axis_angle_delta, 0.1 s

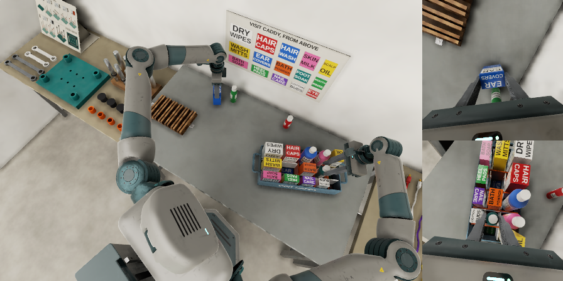R 681 -179 923, -22 27 -94, 78 63 0, 37. L 649 479 889, 0 0 -100, 71 70 0, 65. Base. Camera 116 -85 1890, 27 33 -90, 73 -68 -3

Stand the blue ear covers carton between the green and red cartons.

right position: 0.0 0.0 0.0; rotation: 0.04 -0.96 -0.28 0.1
left position: 0.0 0.0 0.1; gripper: 6.2
base: 0.0 0.0 0.0
